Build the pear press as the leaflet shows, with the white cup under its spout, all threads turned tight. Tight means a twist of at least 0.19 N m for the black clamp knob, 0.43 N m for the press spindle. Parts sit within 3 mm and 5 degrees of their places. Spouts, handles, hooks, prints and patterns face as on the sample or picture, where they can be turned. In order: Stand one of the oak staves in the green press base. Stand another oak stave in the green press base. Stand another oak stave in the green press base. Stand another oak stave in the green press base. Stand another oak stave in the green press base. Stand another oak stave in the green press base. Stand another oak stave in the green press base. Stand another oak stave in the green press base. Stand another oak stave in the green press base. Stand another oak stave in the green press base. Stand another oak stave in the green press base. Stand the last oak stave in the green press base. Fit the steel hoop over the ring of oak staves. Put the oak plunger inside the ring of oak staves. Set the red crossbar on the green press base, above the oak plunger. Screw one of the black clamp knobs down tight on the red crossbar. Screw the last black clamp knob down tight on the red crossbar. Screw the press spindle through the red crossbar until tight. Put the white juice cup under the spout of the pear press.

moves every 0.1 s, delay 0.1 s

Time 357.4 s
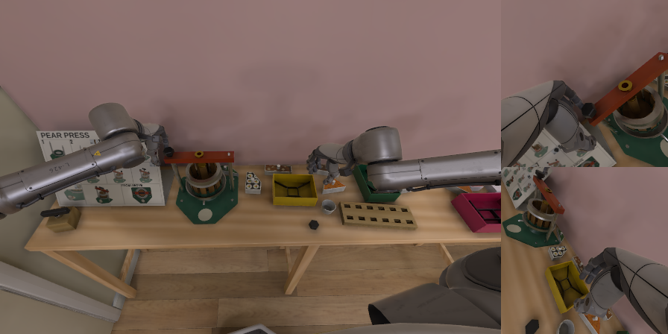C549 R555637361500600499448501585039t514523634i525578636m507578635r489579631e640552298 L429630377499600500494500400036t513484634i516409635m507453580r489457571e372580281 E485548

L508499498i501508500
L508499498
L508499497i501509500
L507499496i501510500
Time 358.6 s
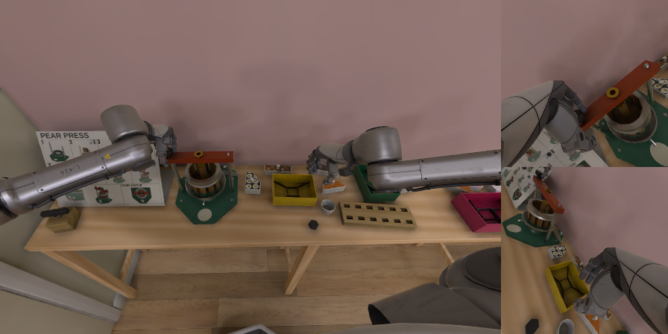C549 R555637361500600499448500585039t514523634i525578636m507578635r489579631e639552298 L436629375499600500493500400031t513484634i518421635m507453580r489457571e373582283 E485548

L500500493i498501500
L500500493i498499500
L499499493i499497500
L498499493i499496500
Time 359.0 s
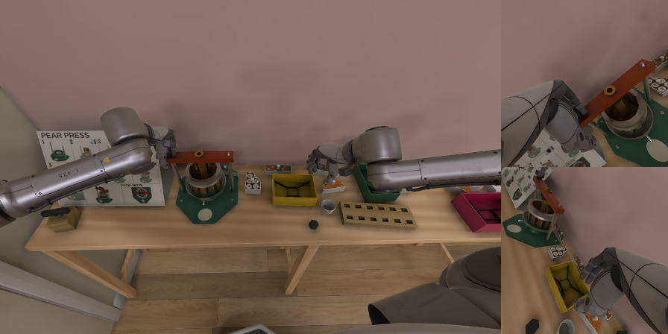C549 R555637361500600499448500585039t514523634i525578636m507578635r489579631e640552298 L436630372499600500493500400031t513484634i516421635m507453580r489457571e372582282 E485548

L497499493i500496500
L497499493i500496500
L496499493i500497500
L495499493i499497500
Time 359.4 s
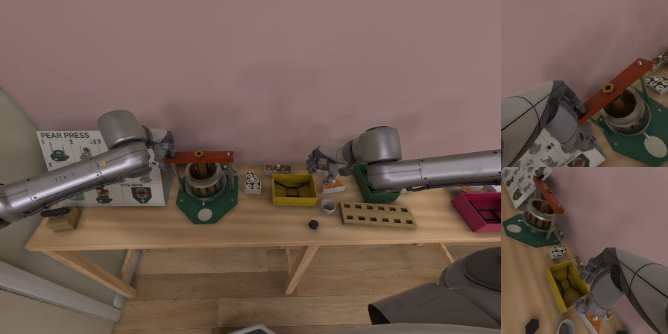C549 R555637361500600499448500585039t514523634i525578636m507578635r489579631e639552298 L435629370499600500493500400033t513484634i516415635m507453580r489457571e371582280 E485548

L494499494
L494499495
L494499496
L493499497i499498500
